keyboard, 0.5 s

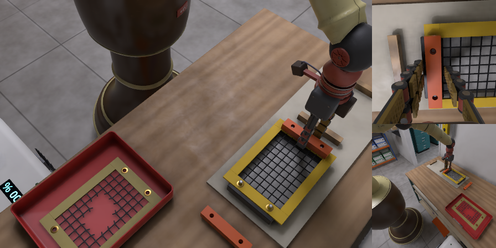R 288 717 452, 0 100 0, -69 0 -73, 35. Base. Camera 1580, 0 83 56, 100 0 0

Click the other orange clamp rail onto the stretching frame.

> a4 r24 s4 z5
